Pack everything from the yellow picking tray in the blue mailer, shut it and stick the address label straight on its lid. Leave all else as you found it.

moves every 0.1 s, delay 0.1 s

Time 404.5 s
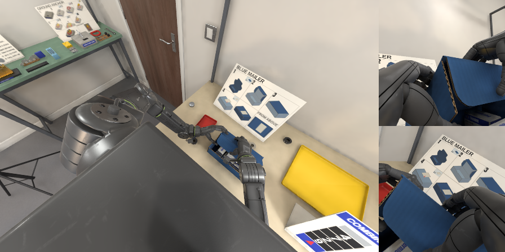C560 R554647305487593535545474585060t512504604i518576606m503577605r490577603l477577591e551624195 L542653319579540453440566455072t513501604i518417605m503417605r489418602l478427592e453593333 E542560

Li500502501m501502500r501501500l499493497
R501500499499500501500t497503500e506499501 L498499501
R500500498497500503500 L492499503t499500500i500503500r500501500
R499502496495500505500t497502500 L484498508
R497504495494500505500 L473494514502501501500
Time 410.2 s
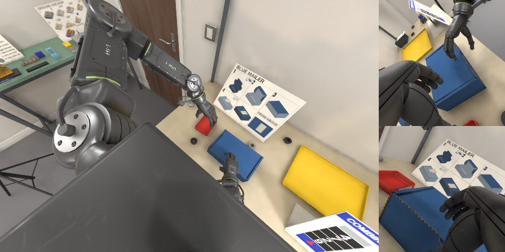C560 R544660290497590544542461582061t512502604i517577605m503574605r489577602l476578591e534621177 L518632334499600500420499560072t512503604i518418605m504418605r490418602l476418589e446540346 E542560

R509457482m500503500e523494481
R509462482e520494483
R507472485e513495487
R504484491e508497493
Re504499497
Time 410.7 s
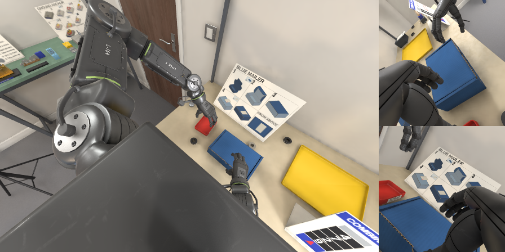C560 R547645284497589545542461582062t512502604i517577605m503577605r489577602l476578591e541619170 L518632334499600500420499560072t512503604i518418605m504418605r490418602l476418589e446540346 E542560

hold
R500499499
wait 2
R500500499501499501500
R499499499502496501500e507499499
R499499499503492502500e514498496
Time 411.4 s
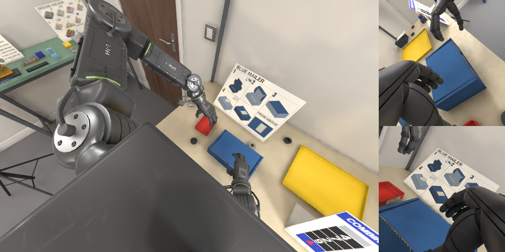C560 R547645284496589545541460582062t512502604i517577605m503577605r489577602l476578591e542619170 L518632334499600500420499560072t512503604i518418605m504418605r490418602l476418589e446540346 E542560

R499497498505488502500e523496494
R501495496508485504500e533493492
R504491495510483505500e543489490
R511485493513483506500e550484489
R520479492515484507500e556478488
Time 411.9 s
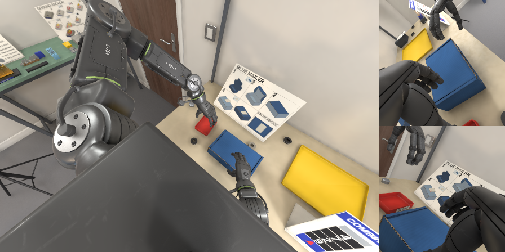C560 R547643284483584551527454585062t512502604i517577605m503577605r489577602l477578591e556615166 L518632334499600500420499560072t512503604i518418605m504418605r490418602l476418589e446540346 E542560

R531471491517488508500e560472488
R544464491518493508500e561465488
R557457491519499508500
R569452491519506507500e556454489
R579448492518512505500e551450490
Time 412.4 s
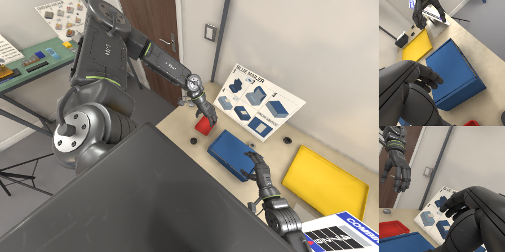C560 R563628281468567567522436574062t512502604i517577605m503577605r489577602l477578591e581601161 L518632334499600500420499560072t512503604i518418605m504418605r490418602l476418589e446540346 E542560

R587447492516518503500e544448491
R590448490514523502500e538448493
R588450488512525500500e530451493
R582455486509525499500e522456494
R571461486507524498500e516463495
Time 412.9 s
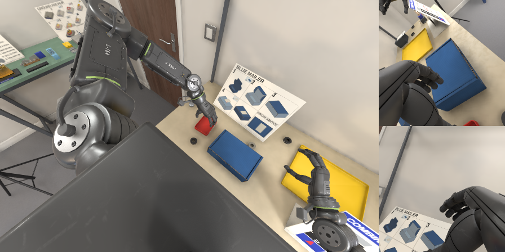C560 R599606277487550586542424550062t512502604i517577605m503577605r489577602l477578591e596579157 L518632334499600500420499560072t512503604i518418605m504418605r490418602l476418589e446540346 E542560

R557469486505520498500e511470497
R542477488503516499500
R525486492502510499500
R512492496
hold
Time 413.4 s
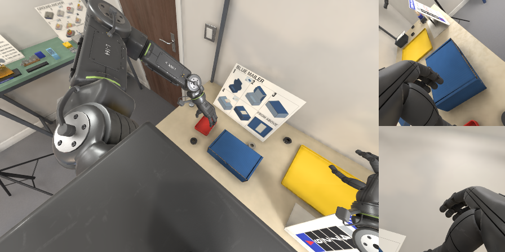C560 R620595273509545589551421535062t512502604i517577605m503577605r489577602l477578591e600570156 L518632334499600500420499560072t512503604i518418605m504418605r490418602l476418589e446540346 E542560

R500499499500501500500
hold
hold
hold
B500498500
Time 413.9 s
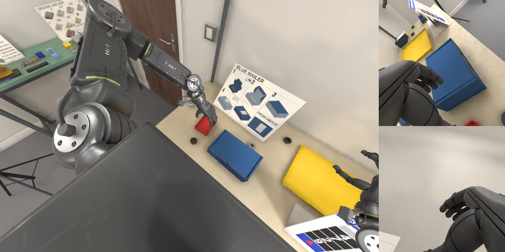C560 R621595273510545589551421534062t512502604i517577605m503577605r489577602l477578591e600570156 L518632334499600500420499560072t512503604i518418605m504418605r490418602l476418589e446540346 E542560

R499499499 B501493501
B502487503
B503481504
B504475504
L502499497 B506469505
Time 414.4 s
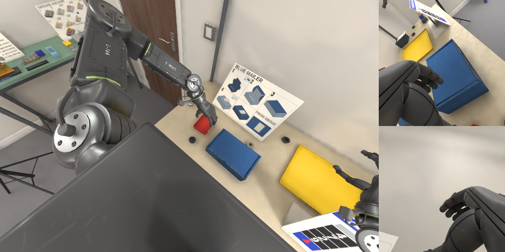C560 R621595272510545589551421534062t512502604i517577605m503577605r489577602l477578591e602569155 L519632334499600500420499560072t512503604i518418605m504418605r490418602l476418589e448540345 E542560

B507463506
B507458507
B507454508
B508450509
B509446510
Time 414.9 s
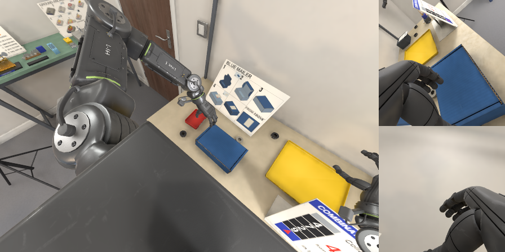C560 R621595272510545589551421534062t512502604i517577605m503577605r489577602l477578591e603569154 L518632334499600500420499560072t512503604i518418605m504418605r490418602l476418589e448540344 E542560

B510443510
B511440510
B511437511
B511436511
B511435511
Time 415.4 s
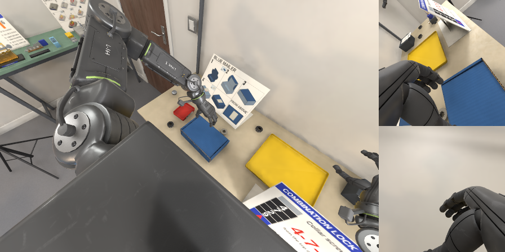C560 R621595273510545589551421534062t512502604i517577605m503577605r489577602l477578591e603570154 L518632334499600500420499560072t512503604i518418605m504418605r490418602l476418589e448540344 E542560

B511435511
B511435512
B511436511
B511437511
B511439511
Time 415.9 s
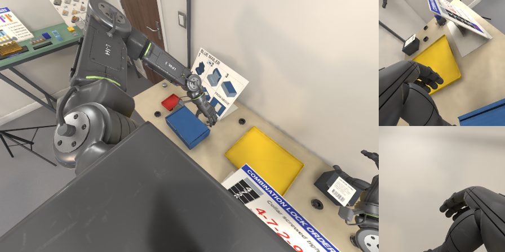C560 R621595273510545589551421534062t512502604i517577605m503577605r489577602l477578591e603570155 L518632334499600500420499560072t512503604i518418605m504418605r490418602l476418589e448540344 E542560

B510442510
B509445509
B509449509
B508453509
B507457507
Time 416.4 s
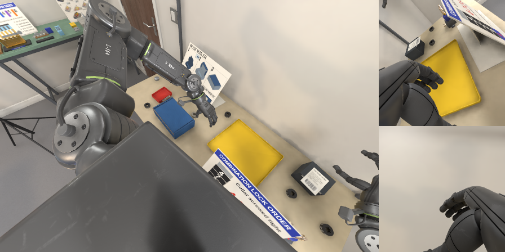C559 R621595273510545589551421534062t512502604i517577605m503577605r489577602l477578591e601569156 L518632334499600501420499560072t512503604i518418605m504418605r490418602l476418589e447540345 E542560

B506462506
B506468506
B505473505
B503479504
B502485503
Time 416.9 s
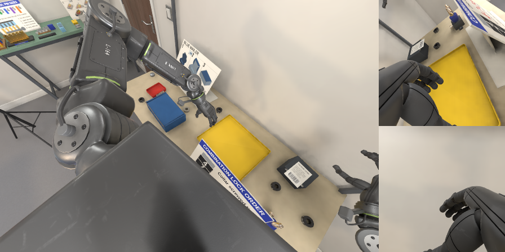C560 R621595273510545589551421534062t512502604i517577605m503577605r489577602l477578591e599569156 L518632334499600500420499560072t512503604i518418605m504418605r490418602l476418589e445540347 E542560

B502491501
hold
hold
hold
hold
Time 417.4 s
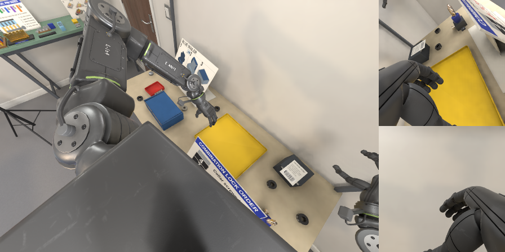C560 R621595273510545589551421534062t512502604i517577605m503577605r489577602l477578591e600569156 L518632334499600500420499560072t512503604i518418605m504418605r490418602l476418589e445540346 E542560

hold
hold
hold
Rt500498501i501502501m500501501r500497500
Rt500494501i501507501m501505501r500484496l501490502
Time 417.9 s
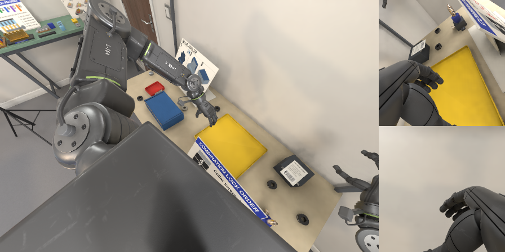C560 R621595273510545589551421534064t512501604i517578605m503577605r489577602l477578591e599569156 L518632334499600500420499560072t512503604i518418605m504418605r490418602l476418589e446540346 E542560

Rt500491500i502509500m501509500r501463481l504467497
Rt500491498i502508498m502511499r502461461l506455478
Rr503476460l504468461
Rl501488466
Rl500501481
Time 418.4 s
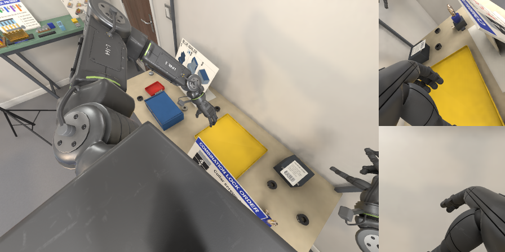C560 R621595273510545589551421534080t512490603i520585605m505589605r492534559l482531557e600569156 L518632334499600500420499560072t512503604i518418605m504418605r490418602l476418589e446540346 E542560

Rl501501495
Rr500500499l501501497
Rr500500499
Rl500500499
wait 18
Ri500503499
hold
hold
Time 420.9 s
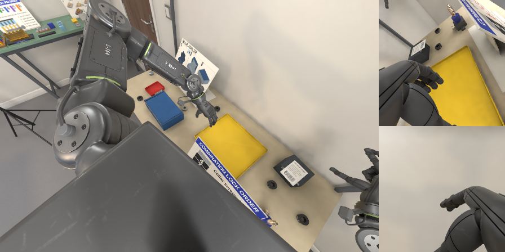C560 R621595273510545589551421534080t512490603i520587605m505589605r492534556l482533550e600569156 L518632334499600500420499560072t512503604i518418605m504418605r490418602l476418589e446540346 E542560

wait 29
Ri499501499m499500500r500497508l500500502
Rr498508532l501499518
Ri498502499m498500500r497537545l498517537
Ri499503499r496552535l493546535
Rr498546514l493550518
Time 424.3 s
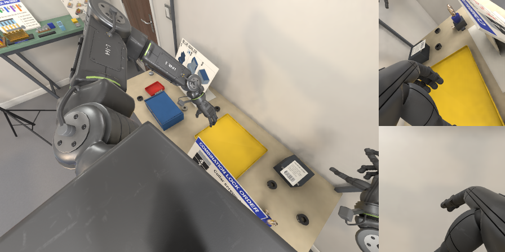C560 R621595273510545589551421534080t512490603i518586605m504589605r489552598l482539581e600569156 L518632334499600500420499560072t512503604i518418605m504418605r490418602l476418589e446540346 E542560

Rr501525501l496537498
Rr501511498l500514495
Rl500507496
hold
Rl500502499
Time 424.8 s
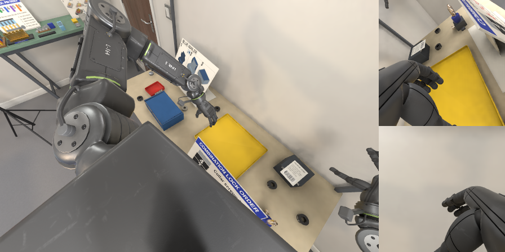C560 R621595273510545589551421534080t512490603i518589604m503589605r489590602l476586587e600569156 L518632334499600500420499560072t512503604i518418605m504418605r490418602l476418589e446540346 E542560

Rl501500500
hold
Rl500501500
R499502499t500508501i500497501m500496500r500496500l500499501
R499512497i500495501m500494500r500494500l500497502
R499528495t500506501m500494500r500494500
R499545493i500495500m500495500r500495500l500496502
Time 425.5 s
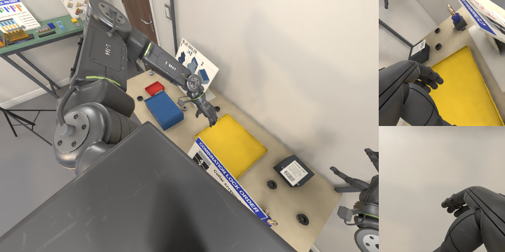C560 R621597272510545589551421534075t512497604i518585605m503585605r489585602l477585587e599572156 L518632334499600500420499560072t512503604i518418605m504418605r490418602l476418589e446540346 E542560

R499558492t500505501i500498500m500499500
R499565492500501500500t500501500i500497500m500498500
R498568491i500499500
R498568492t500498500
R498566493
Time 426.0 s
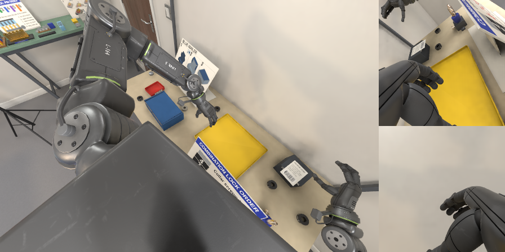C560 R621625269511544589551421533070t512499604i518581605m503581605r489581602l477582589e593587160 L518632334499600500420499560072t512503604i518418605m504418605r490418602l476418589e446540346 E542560

R497560496
R497554498
R497548501
R497545502
R497542504
